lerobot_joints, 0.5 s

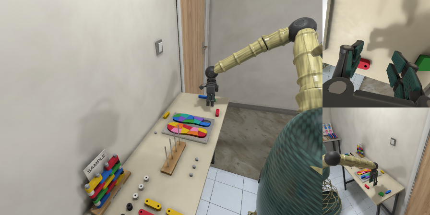R joints 159 54 2 110 -62 -60 3, 621 -524 74, -1 1 -100, 29 -96 -1, 61. Torso joints 514. Base. Camera 209 487 730, 57 -63 -53, -79 -61 -12
{"j1.pos": 158.6, "j2.pos": 53.6, "j3.pos": 1.9, "j4.pos": 110.2, "j5.pos": -61.6, "j6.pos": -59.8, "j7.pos": 3.1, "grip.pos": 54, "t1.pos": 513.5, "forward.pos": 0.0, "left.pos": 0.0, "turn_left.pos": 0.0}

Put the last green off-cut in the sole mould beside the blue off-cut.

{"j1.pos": 155.7, "j2.pos": 57.4, "j3.pos": 1.5, "j4.pos": 97.2, "j5.pos": -60.7, "j6.pos": -63.9, "j7.pos": -8.4, "grip.pos": 65, "t1.pos": 513.6, "forward.pos": 0.0, "left.pos": 0.0, "turn_left.pos": 0.0}
